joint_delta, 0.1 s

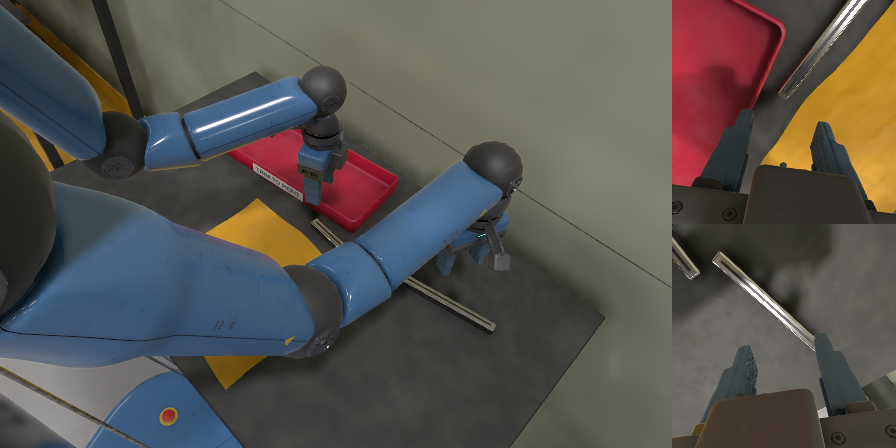R joints -2 27 73 0 -95 -72, 613 -196 148, 8 0 -100, 96 -28 7, 52. L joints -16 18 82 0 -101 -44, 529 90 125, 0 1 -100, -86 -50 0, 52. Torso joints 816. Base. Camera 140 -423 821, 40 47 -78, 79 -61 4

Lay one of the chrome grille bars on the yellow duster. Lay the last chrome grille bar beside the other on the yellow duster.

R503490491508523413500 L475511468504523451500 B500500500
